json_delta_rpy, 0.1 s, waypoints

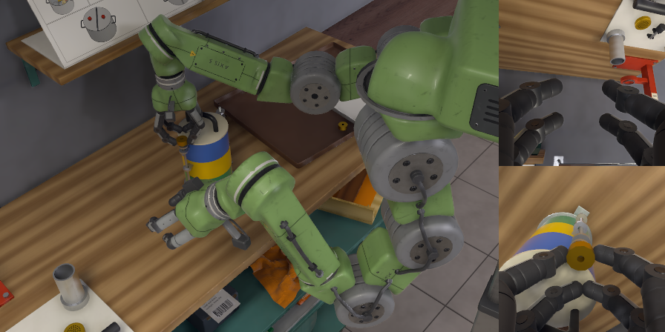R 631 54 189, 4 -7 -100, 82 58 0, 20, tips 18 -18 146, 18 17 146, -18 7 143, -18 -7 143. L 421 322 276, 75 1 -67, -2 100 0, 35, tips 18 26 147, 18 -26 146, -18 -26 146, -18 26 146. Base. Camera -103 784 997, 45 -59 -67, -83 -56 -6

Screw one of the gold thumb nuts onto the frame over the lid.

{"right": {"position": {"x": -8.1, "y": -3.0, "z": 1.0}, "rotation": {"roll": -0.1, "pitch": 0.0, "yaw": -29.0}, "grip": 0.04, "thumb": {"thumb_x": 0.2, "thumb_y": 8.6, "thumb_z": -2.5}, "index": {"index_x": 0.0, "index_y": -13.0, "index_z": -4.9}, "middle": {"middle_x": 0.0, "middle_y": -2.1, "middle_z": -0.8}, "ring": {"ring_x": 0.0, "ring_y": 2.1, "ring_z": -0.8}}, "left": {"position": {"x": 0.0, "y": 0.2, "z": -0.1}, "rotation": {"roll": 0.0, "pitch": -0.1, "yaw": 0.1}, "grip": 0.29, "thumb": {"thumb_x": 0.0, "thumb_y": 0.7, "thumb_z": 0.3}, "index": {"index_x": 0.0, "index_y": -0.1, "index_z": 0.6}, "middle": {"middle_x": 0.0, "middle_y": -0.1, "middle_z": 0.6}, "ring": {"ring_x": 0.0, "ring_y": 0.1, "ring_z": 0.6}}}
